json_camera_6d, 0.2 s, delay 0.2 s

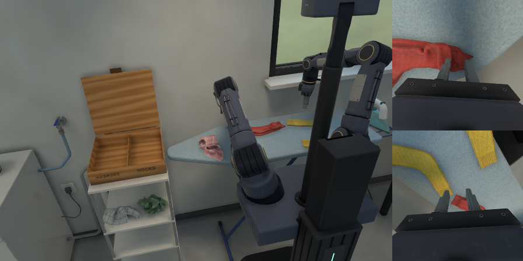R 572 -137 1454, 7 84 54, -48 50 -72, 36. L 210 -38 1610, 16 86 49, -88 -10 46, 30. Base. Camera 1745, -7 -84 -53
{"right": {"position": [0.572, -0.137, 1.454], "rotation": [0.873, 0.210, -0.440, -0.483, 0.497, -0.721], "gripper": 0.036}, "left": {"position": [0.210, -0.038, 1.610], "rotation": [-0.444, 0.503, -0.742, -0.882, -0.099, 0.460], "gripper": 0.030}, "base": [0.000, 0.000, 0.000]}

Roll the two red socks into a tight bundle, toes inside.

{"right": {"position": [0.579, -0.138, 1.451], "rotation": [0.887, 0.194, -0.420, -0.458, 0.501, -0.735], "gripper": 0.036}, "left": {"position": [0.210, -0.035, 1.612], "rotation": [-0.443, 0.504, -0.742, -0.882, -0.100, 0.460], "gripper": 0.030}, "base": [0.000, 0.000, 0.000]}
